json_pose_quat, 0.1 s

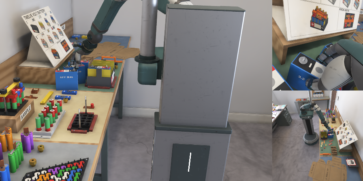R 449 559 907, -16 26 -95, 86 51 0, 31, tips 15 26 124, 21 72 125, 4 73 125. Base. Camera -1121 175 1431, 93 3 -37, 5 -100 4
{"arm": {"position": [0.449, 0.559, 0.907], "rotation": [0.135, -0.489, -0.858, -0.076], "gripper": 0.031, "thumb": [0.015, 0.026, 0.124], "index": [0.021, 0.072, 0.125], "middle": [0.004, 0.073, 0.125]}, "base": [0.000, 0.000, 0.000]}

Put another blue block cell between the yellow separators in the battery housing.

{"arm": {"position": [0.448, 0.560, 0.908], "gripper": 0.016, "thumb": [0.016, 0.040, 0.120], "index": [0.020, 0.061, 0.123], "middle": [0.004, 0.067, 0.124]}}
